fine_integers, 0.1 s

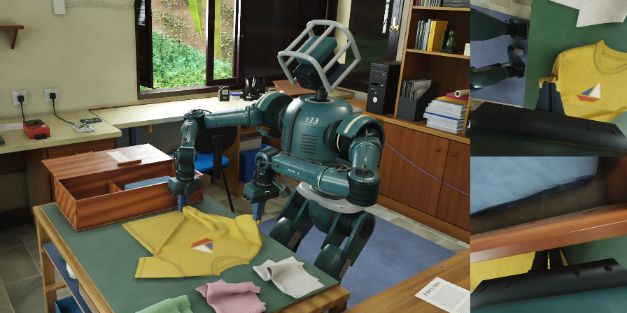R 461 -217 31, 1 -12 -99, -100 1 -1, 6. L 372 103 106, 0 -17 -99, 100 -1 0, 2. Base. Camera 1235 1148 764, -56 -76 -32, -81 58 3
46117,-21700,3062,21594,-21730,1397,580,37222,10348,10627,21433,21223,-1824,202,0,0,0

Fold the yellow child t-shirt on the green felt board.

46213,-21707,2878,21600,-21744,1426,0,37236,10359,10628,21441,21230,-1828,227,18,-1,0
